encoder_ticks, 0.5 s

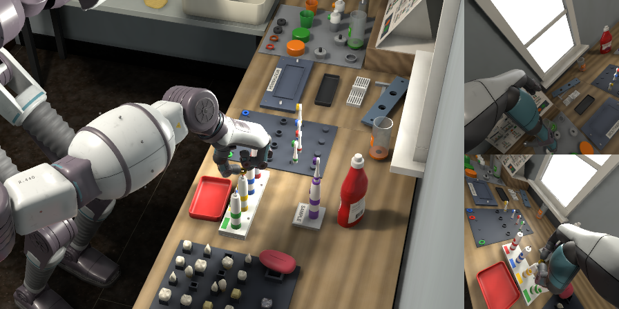R joints 121 40 -93 121 63 -56 37, 640 42 126, -1 -1 -100, 62 78 -1, 2, tips 24 40 134, 27 71 136, 9 55 81. L joints 20 66 56 113 77 -97 3, 513 653 318, 0 0 -100, -100 0 0, 119, tips 21 13 152, 30 -130 154, 6 -130 154. Torso joints 289. Camera 1278 -934 1269, -41 60 -68, 83 55 -2
3428,2501,990,3427,2766,1409,2471,2,24,40,134,27,71,136,9,55,81,2280,2795,2685,3338,2924,948,2079,119,21,13,152,30,-130,154,6,-130,154,289

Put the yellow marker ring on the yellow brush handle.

3416,2501,987,3424,2752,1415,2472,0,25,44,132,28,67,134,9,55,81,2280,2795,2685,3337,2924,948,2079,119,21,13,152,30,-130,154,6,-130,154,289
